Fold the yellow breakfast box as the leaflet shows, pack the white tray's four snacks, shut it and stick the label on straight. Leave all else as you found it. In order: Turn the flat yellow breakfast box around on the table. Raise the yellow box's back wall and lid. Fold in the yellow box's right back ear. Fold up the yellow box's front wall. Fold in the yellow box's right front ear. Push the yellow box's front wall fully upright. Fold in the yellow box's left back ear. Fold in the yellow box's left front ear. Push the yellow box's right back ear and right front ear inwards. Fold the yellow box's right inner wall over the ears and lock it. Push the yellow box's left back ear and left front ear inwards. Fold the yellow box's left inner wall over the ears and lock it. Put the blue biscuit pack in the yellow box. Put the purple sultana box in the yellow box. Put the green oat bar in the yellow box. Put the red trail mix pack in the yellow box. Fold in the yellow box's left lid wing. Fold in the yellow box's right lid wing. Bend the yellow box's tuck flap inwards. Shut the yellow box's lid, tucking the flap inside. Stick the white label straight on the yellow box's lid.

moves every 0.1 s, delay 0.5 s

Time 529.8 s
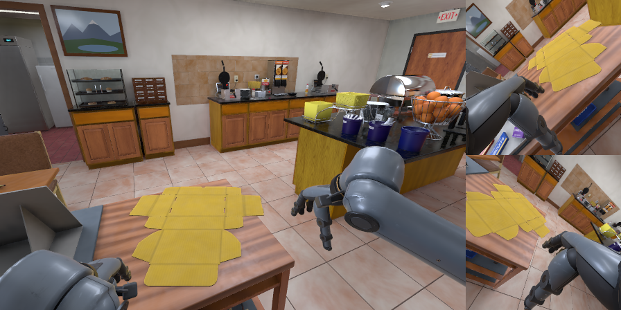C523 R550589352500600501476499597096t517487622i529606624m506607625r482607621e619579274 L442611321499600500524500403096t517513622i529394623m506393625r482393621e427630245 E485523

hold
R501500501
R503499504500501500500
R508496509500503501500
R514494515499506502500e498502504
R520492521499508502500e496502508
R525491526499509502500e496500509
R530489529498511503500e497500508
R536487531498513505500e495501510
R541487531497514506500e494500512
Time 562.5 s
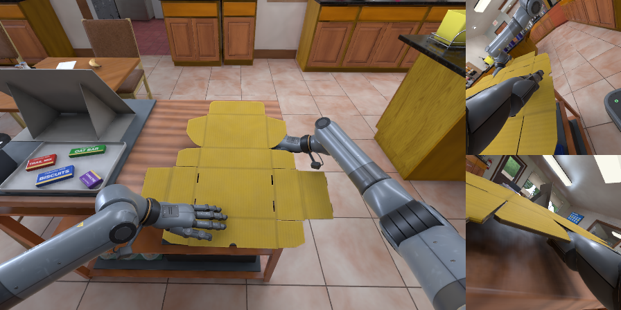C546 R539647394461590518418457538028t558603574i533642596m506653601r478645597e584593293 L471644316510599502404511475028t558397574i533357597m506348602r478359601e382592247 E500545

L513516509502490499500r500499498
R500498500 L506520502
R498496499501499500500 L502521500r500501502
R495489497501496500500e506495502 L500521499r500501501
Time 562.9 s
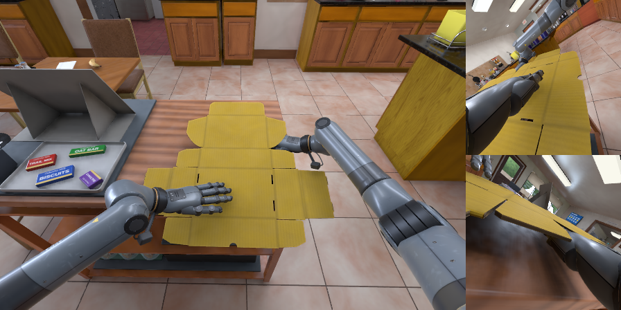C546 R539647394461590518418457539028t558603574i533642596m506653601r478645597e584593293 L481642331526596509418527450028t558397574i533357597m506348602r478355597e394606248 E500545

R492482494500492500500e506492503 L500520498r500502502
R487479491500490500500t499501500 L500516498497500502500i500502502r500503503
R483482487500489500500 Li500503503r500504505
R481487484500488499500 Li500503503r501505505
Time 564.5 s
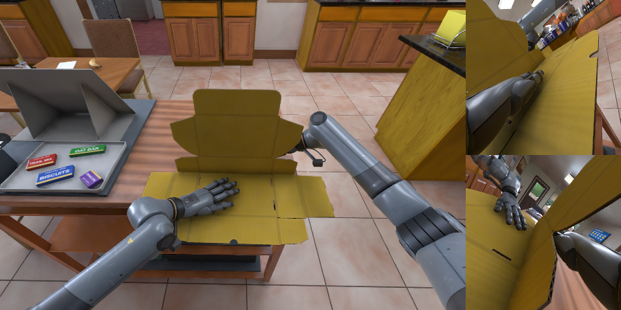C545 R528636376461592505409460513027t553605574i533643596m506653601r478645597e591593289 L487652336530594518427535441031t558397574i534356594m506344598r478353593e401613244 E500545

R501502500 Li499504505m500508508r501510511
Rt506498500 Lm500509509
Lm500510509
Li499504505m500510510r501510510
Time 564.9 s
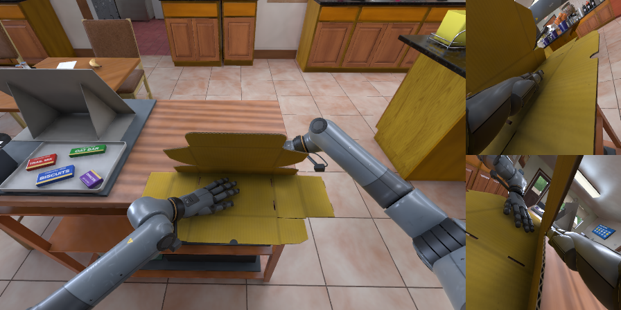C545 R529637370466594505407466514027t556604574i533643597m506653601r478645597e596594284 L487651336530594519427535441030t558397574i533357595m506345599r478354595e401613244 E500545

hold
R501502499 Li499503504m500510510
R502503496500500499500t504498500 Lm500510510r501510510
R503504492500500497500
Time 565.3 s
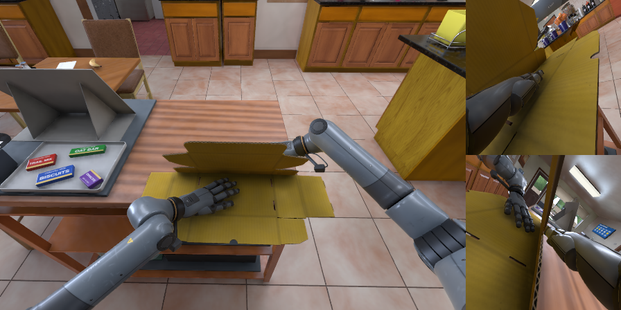C545 R529637370466594505407466514028t559603574i533643597m506653601r478645597e596594284 L487651336530593519427535441029t558397574i533357596m506346600r478355596e401613244 E500545

R504506489500500496500e510497493 L498512497m500510511
R504508488500500496500t504498500
R503509489500500497500t506498500 Li499504503
R502509492500500498500t507498500 Li500503502m500510510
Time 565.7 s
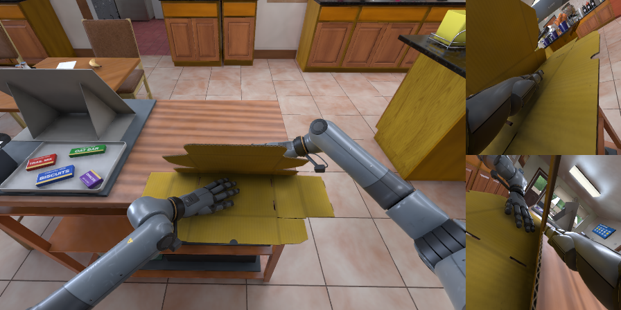C545 R529637369467594505407466514028t558603574i533643597m506653601r478645597e597594284 L487651336530593519427536441028t558397574i533358597m506347601r478356597e401613244 E500545

R501508494
R500506498t508497500
R500501505501499500500 Li500503503
R499497514501498502500t510496500
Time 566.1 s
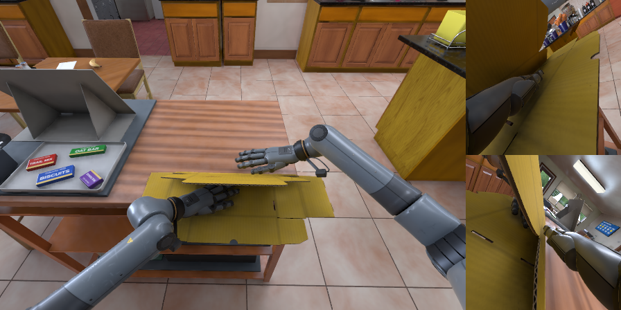C545 R530639365471596504406471515028t557603574i533643597m506653601r478645597e600593281 L487651336530593519427536441028t558397574i533358598m506347601r478356597e401613244 E500545

R499495522502498506500t509496500
R498495527502499508500
R498498528502499508500t504498500 Lm500509509r501509509
R498499526502499506500t501499500
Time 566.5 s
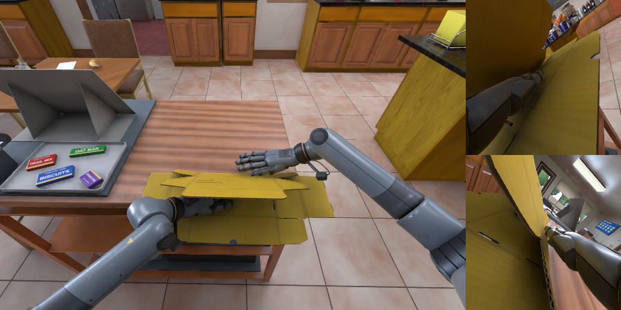C545 R530640364471596504406471516027t555604574i533643597m506653601r478645597e601594280 L487651336530593520427536441028t558397574i533358597m506347602r478356597e401613244 E500545

R498500524501500504500t500500499
R501500521500502502500t498501500
R504500518500505501500t496502500
R510500515500507499500t495502500
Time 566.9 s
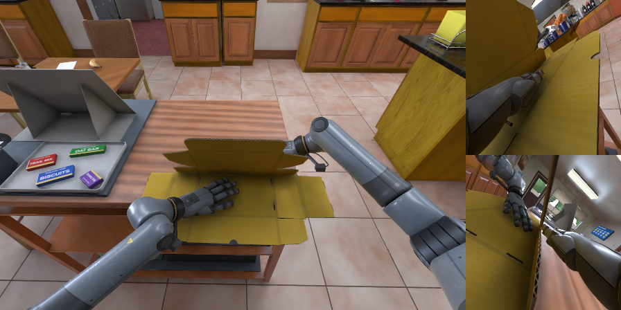C545 R529637373462592505408462513030t563601574i533643597m506653601r478645597e595594286 L487651336530593520427536441027t558397574i533359597m506347602r478356597e401613244 E500545

R519502511500506496500t498501500
R530504506499503493500t499501500 Li500502503
R540506499498500490500t499501500e515489499
R546504492495501488500e522488494 Li500502502
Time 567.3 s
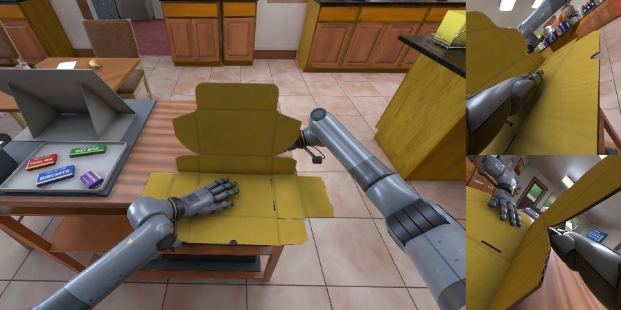C545 R529637383457590507411456515030t562601574i533643597m506653601r478645597e586592294 L487651336530593520427536442028t558397574i533359597m506347602r478356597e401613244 E500545

R546500485491505489500e528491486 Li500501501
R544498478488510490500e534492479 Lr501508508
R541496475486514490500t501499500
R535495476486514492500 Li500501501
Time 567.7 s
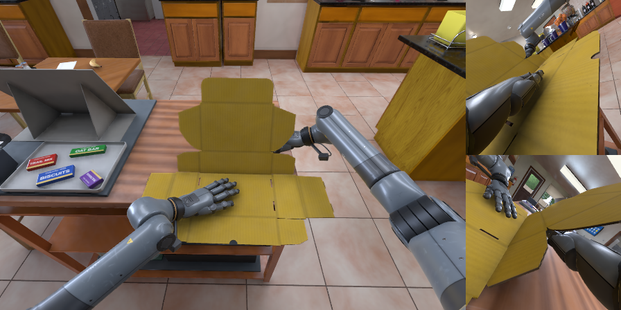C545 R542638385466594507408465520028t559603574i533643597m506653601r478645597e590589294 L487651336530593520427536442028t558397574i533358597m506347601r478356597e401613244 E500545

R527496482488512494500
R517497489492507496500t501500500
R507499496496503498500t503499500 Li500500501
Rt502499500
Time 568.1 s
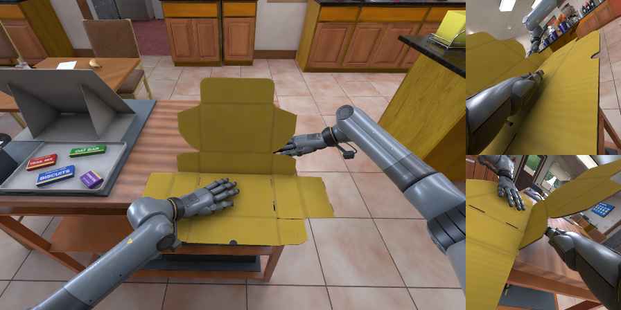C545 R561637375481598495408485537027t557604574i533643597m506653601r478645597e603585285 L487651336530593520427536442028t558397574i533358597m506347601r478356597e401613244 E500545

hold
Rt500500501
Rt503499500
Rt502499500
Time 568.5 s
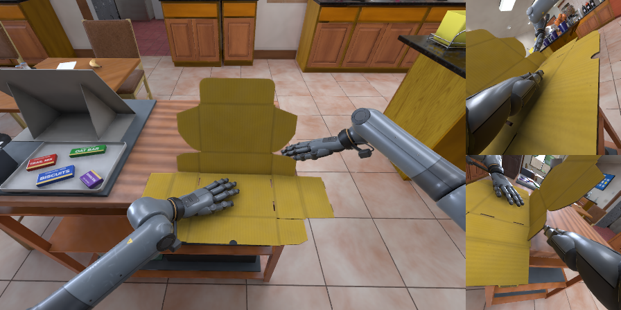C545 R569635369486598485413495549028t557603574i533643597m506653601r478645597e609582280 L487651336530593520427536442028t558397574i533358597m506347601r478356597e401613244 E500545

R500502502t501500500
R500503503 Li500501500
hold
hold
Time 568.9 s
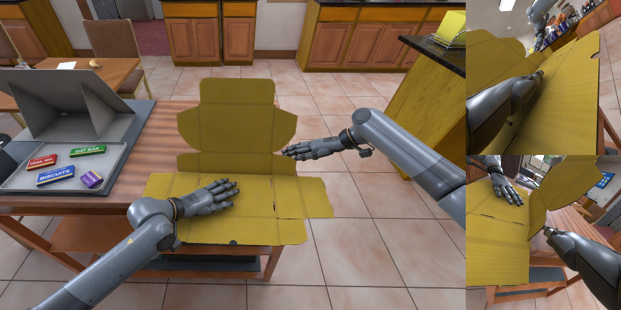C545 R569635369486598485413495549028t558603574i533643597m506653601r478645597e609582280 L487651336530593520427536442028t558397574i533357597m506347601r478356597e401613244 E500545

Li500500499
R499501500 Li500500498
R498500494499499501500
R496499485499498501500 Li500500498
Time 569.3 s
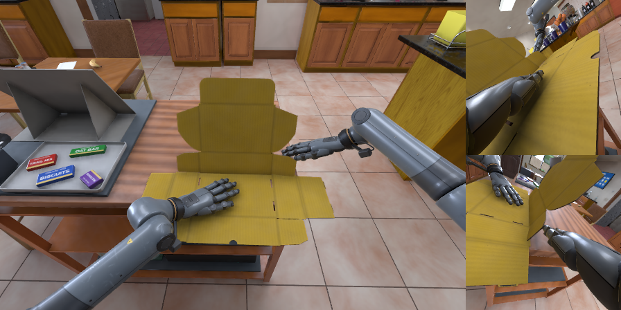C545 R569636370486598485413495549028t559603574i533643597m506653601r478645597e609582281 L487651336530593520427536442028t558397574i533358597m506347601r478356597e401613244 E500545

R494497476499495500500 Li500500498
R493495470499492500500 Li500499497
R494494469502489500500 Li500498496
R494494470505487499500t501500499 Li500498495
R491495471506488499500i500501499 Li500497494
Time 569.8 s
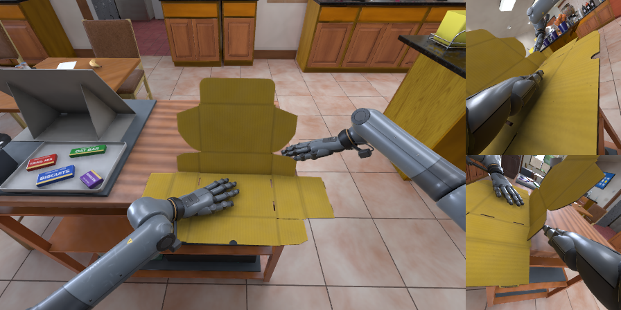C545 R568636367486598484413495549028t558603574i533643597m506653601r478645597e610582278 L487651336530593520427536442028t558397574i533358597m506347601r478356597e401613244 E500545

R485496472506490499500t499500500e512493481 Li500497493
R475500477506494499500e509494485 Li500500501
R466504484506498499500i500501499 Li500502504m500510510
R461508495505500499500i500501499 Li499504506
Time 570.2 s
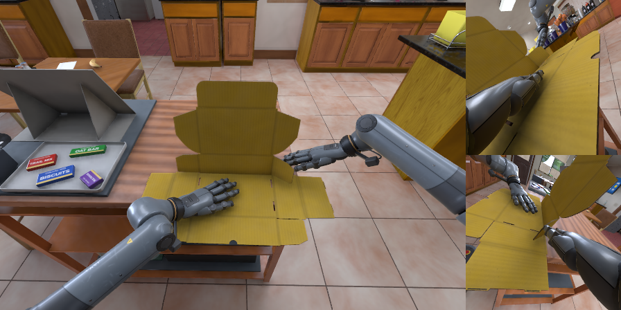C545 R566634356488598484408495539028t558603574i533643597m506653601r478645597e615581272 L487651336530593520427536442028t558397574i533358597m506347601r478356597e401613244 E500545

R460510504505499499500 Li500502503
R467510509505498499500r500501499
R478508509504498499500
R496503504501499500500r500501498
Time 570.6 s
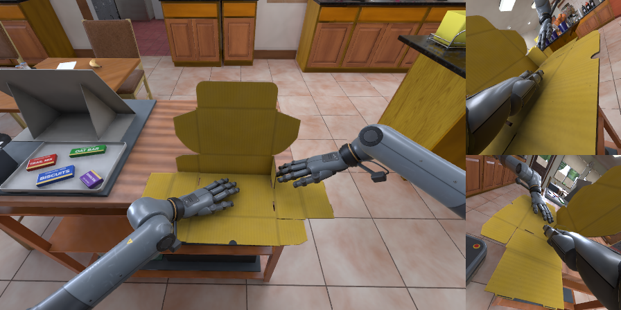C545 R559632345492599492404494526028t558603574i533644596m506653602r478645597e619579264 L487651336530593520427536442030t558397574i534354591m506347601r478356597e401613244 E500545

R513498497498501501500r500500499
R528493494496502501500r500501499 L498510499i500500499
R537491494495501501500r500499501 L498507499
R544494498497498500500r500498502 L498497499i500501500
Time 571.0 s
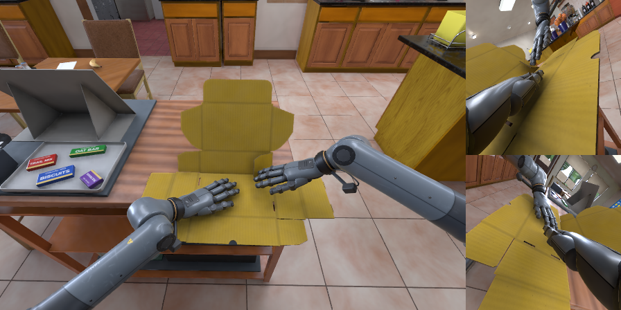C545 R542636345494600500403494523029t558603574i534644595m506653601r478645596e616584268 L487651336530593520427536442029t558397574i533357596m506347601r478356597e401613244 E500545

R547499501501495500500 L497487499495502504500i500500501
R544506494504495503500 L492485502496510504500i500500501
R537514482506496506500 L487488506498518503500m500506505r501505504
R522520469505499509500e510495464 L483492510499524503500m500499499r499495495e476464541
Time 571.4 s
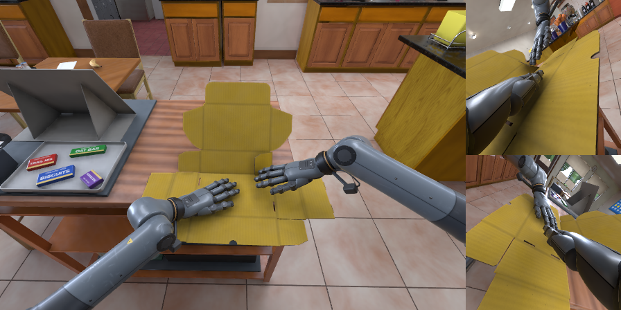C545 R547634344493600499403493524029t558603574i534644595m506653601r478646595e618582265 L487651336530593520427536442028t558397574i533357596m506347601r478356597e401613244 E500545

R505521460503501511500e508496462 L482495513499528503500m500492493r499492492e488471541
R487517458501501510500e506497466 L483495516500530502500m500491491e501481542
R473511459500500507500 L486496517500531502500m500493493
R464507461500499505500 L490498516500528501500
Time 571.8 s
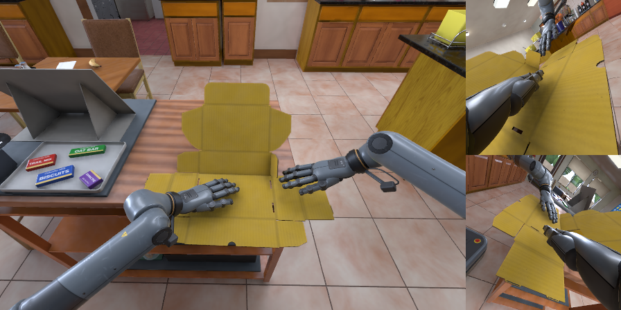C546 R566634341491600499402491519029t558603574i534644595m506653601r478644597e622577257 L485647335528595514422531445025t558397574i533357596m506355609r479363605e397609248 E500545

R461506461500498504500 L493501514500524501500
R461505461501498504500 L496508508500516501500
R462505461501498504500e501495486 L499515503500507501500
R461505460500499504500 L500517500
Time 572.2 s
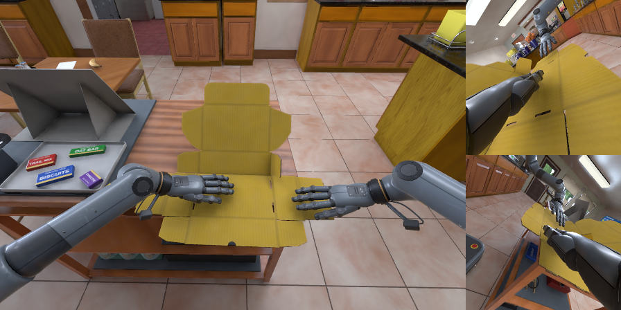C546 R567642324475597505405475518029t558603574i534644595m506653601r478644597e626575239 L477644342527596502405527484027t558397574i533357597m506349604r478357598e393596270 E500545

R462504461500499504500 L500515501500500500500
R469504468500498504500 L499511500i500499499m500500499
R478503478500499503500 L500508500m500501501
R488502489 Li500501501m500503503
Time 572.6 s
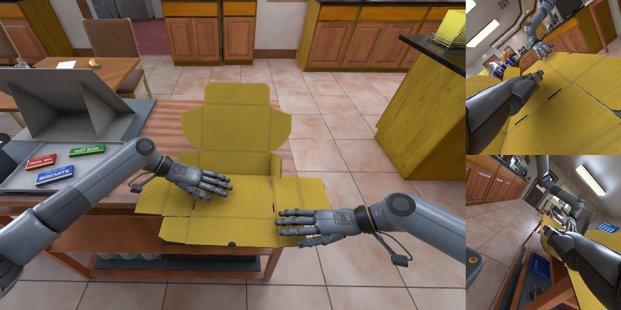C546 R552644309470595505406470516029t558603574i534644595m506653601r478644597e626574232 L474646346525597494404526511028t558397574i533357597m506347602r478356597e399596278 E500545

Lm500504505
L500505500r500504505
Li500503503m500506507
Li499504504m500505506r501505506
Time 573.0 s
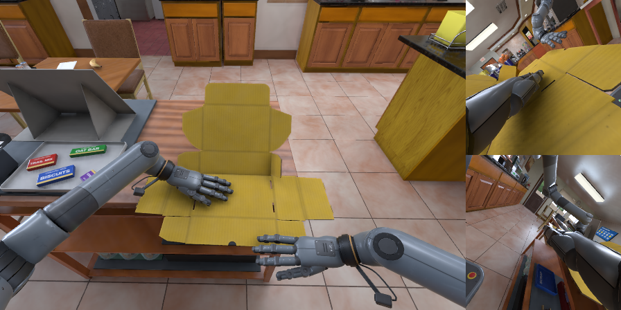C545 R536646294465593505408464514029t558603574i534644595m506653601r478644597e626573229 L474651347527596494405527513031t558397574i534355594m506344597r478354594e401598280 E500545

Li499505505m500505506r501505506
L499506500499500504500i499504504m500505506r501505506
R500500500 Lm500505506r501505506
Li500502503m500506507r501506507
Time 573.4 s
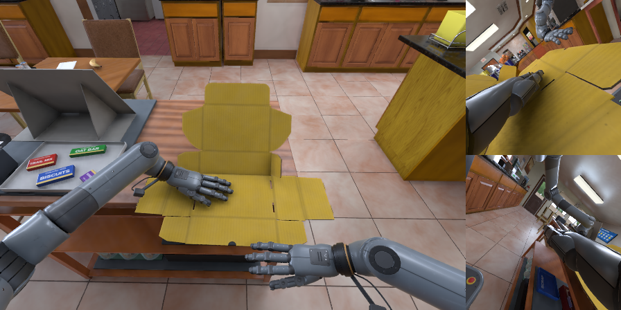C545 R533646291464593505408463514029t558603574i534644595m506653601r478644597e626574228 L474651347528596494405528513031t558397574i534355593m506344597r478353594e401598279 E500545

hold
Li500503504m500506508
Li499504505m500507508r501506507
Re499503497 Li499505506m500508509
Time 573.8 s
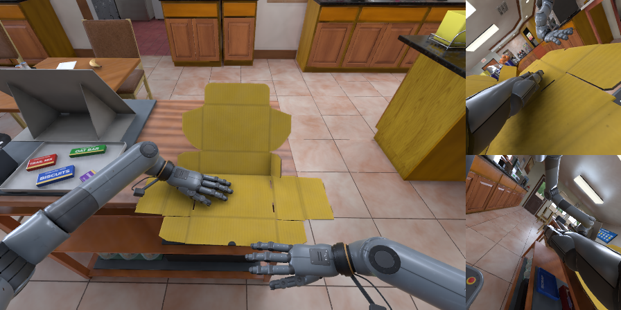C545 R533646291464593505408463514029t558603574i534644595m506653601r478644597e626574228 L474651347528596494405528513030t558397574i533356594m506345598r478354595e401598279 E500545

Re495513489 Lr501506507
Re490523480 Lm500508509r501505506
Re486528476 Lr501505505
R500501501500500500500e483529476
Re481529478
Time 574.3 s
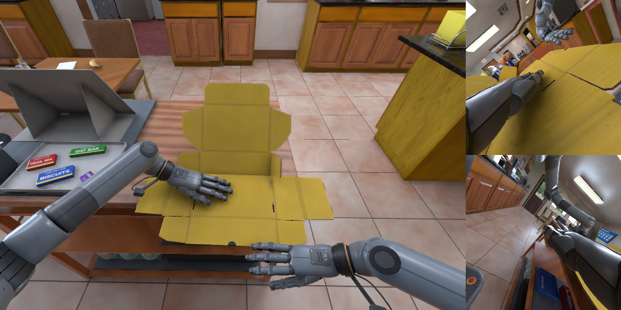C545 R533646291464593505408463513029t558603574i534644595m506653601r478644597e626574227 L474650347528596494405529514029t558397574i533357596m506345599r478355596e401598279 E500545

Re479528479 Lr501505505
R500500501e485518486
hold
hold
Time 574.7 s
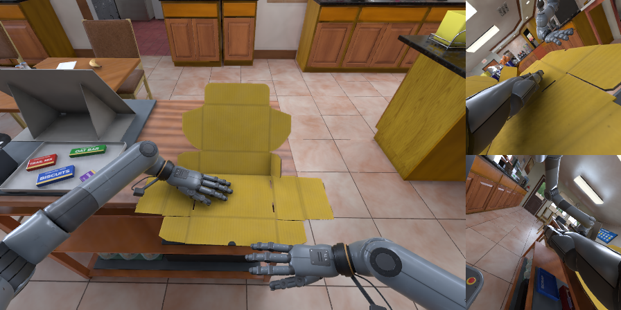C545 R533646291463593505408463513029t558603574i534644595m506653601r478644597e622582220 L474650347529596494405529514029t558397574i533357597m506346600r478356597e401598280 E500545

R497508499
R494517498
R491525499500501500500 Li499503503m500508508
R489527502500503501500
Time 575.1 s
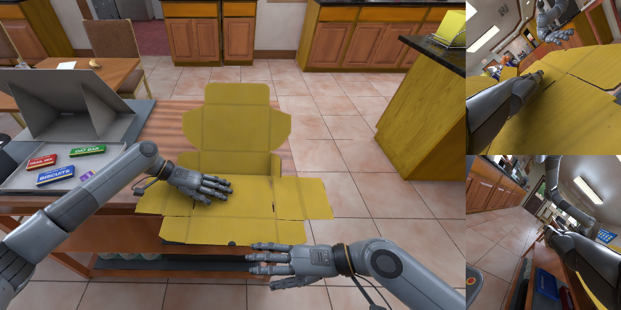C545 R533646291463593505408463513029t558603574i534644595m506653601r478644597e614593212 L475650347529596494405529514028t558397574i533358597m506346601r478356597e401598280 E500545

R488519510500506502500
R487508516500507502500 Lm500509508
R491494514500506501500 Lm500509509
R496484509500504500500r500500501
